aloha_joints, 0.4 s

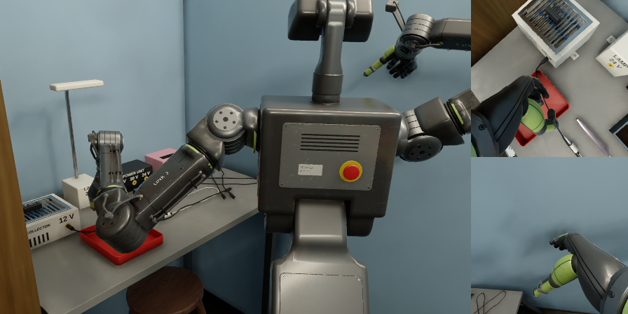R joints 28 131 31 141 -75 65 -49, 323 -207 497, 60 44 -67, 64 -77 7, 96, tips 15 -12 123, 21 106 124, 4 106 125, -13 107 122, -28 104 102. L joints -41 39 64 119 54 -102 114, 206 565 96, 55 -28 -79, 48 -66 57, 14, tips 17 -26 106, 18 -68 108, 6 -43 74, -10 -40 66, -22 -39 60. Torso joints 424. Base. Camera -836 171 624, 94 3 -33, 4 -100 2
[-0.723, 0.673, 1.112, 2.082, 0.935, -1.779, 1.988, 0.15, 0.017, -0.026, 0.106, 0.018, -0.068, 0.108, 0.006, -0.043, 0.074, -0.010, -0.040, 0.066, -0.022, -0.039, 0.060, 0.490, 2.291, 0.549, 2.452, -1.310, 1.137, -0.849, 1.00, 0.015, -0.012, 0.123, 0.021, 0.106, 0.124, 0.004, 0.106, 0.125, -0.013, 0.107, 0.122, -0.028, 0.104, 0.102, 0.424, 0.000, 0.000, 0.000]

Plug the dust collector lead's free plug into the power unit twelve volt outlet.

[-0.663, 0.807, 0.786, 2.242, 0.792, -1.715, 2.091, 0.15, 0.018, -0.026, 0.106, 0.018, -0.068, 0.108, 0.006, -0.043, 0.074, -0.010, -0.040, 0.066, -0.021, -0.039, 0.060, 0.493, 2.289, 0.548, 2.457, -1.311, 1.137, -0.847, 1.00, 0.015, -0.012, 0.123, 0.021, 0.106, 0.124, 0.004, 0.106, 0.125, -0.013, 0.107, 0.122, -0.028, 0.104, 0.102, 0.426, 0.000, 0.000, 0.000]
